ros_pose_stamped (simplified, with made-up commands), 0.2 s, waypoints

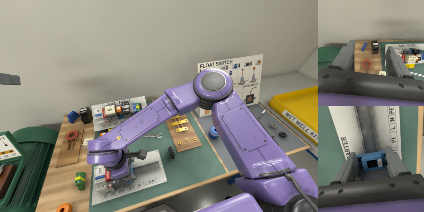R 320 38 48, 0 -21 -98, -100 1 -1, 58. L 553 337 371, 75 -16 -64, -20 -98 0, 64. Base. Camera 127 -22 588, 67 -19 -72, -27 -96 0
right_pose: {position: {x: 0.3200, y: 0.0384, z: 0.0476}, orientation: {x: 0.699, y: -0.707, z: 0.077, w: 0.074}}
right_gripper: {position: 0.0583}
left_pose: {position: {x: 0.5534, y: 0.3370, z: 0.3708}, orientation: {x: 0.901, y: -0.093, z: 0.422, w: 0.044}}
left_gripper: {position: 0.0637}
base: {forward: 0.0000, left: 0.0000, turn_left: 0.000}

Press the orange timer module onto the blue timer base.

right_pose: {position: {x: 0.3213, y: 0.0392, z: 0.0675}, orientation: {x: 0.699, y: -0.707, z: 0.077, w: 0.074}}
left_pose: {position: {x: 0.5510, y: 0.3535, z: 0.3706}, orientation: {x: 0.901, y: -0.093, z: 0.422, w: 0.043}}
base: {forward: -0.0001, left: 0.0000, turn_left: 0.001}
